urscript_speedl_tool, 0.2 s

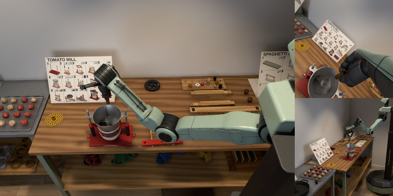R -212 823 824, 0 100 0, -17 0 99, 7, tips 20 42 149, 31 67 150, 8 68 149, -14 51 68. Base. Camera 1948, -1 72 70, 100 2 0

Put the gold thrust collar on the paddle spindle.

speedl(in_tool([0.078, -0.042, -0.028, 0.01, 0.01, -0.05]), a=5)
rq_move(255)
set_thumb([0.000, 0.000, 0.000])
set_index([0.000, 0.000, 0.000])
set_middle([0.000, 0.000, 0.000])
set_ring([0.000, 0.000, 0.000])
set_base([0.000, 0.000, 0.00])
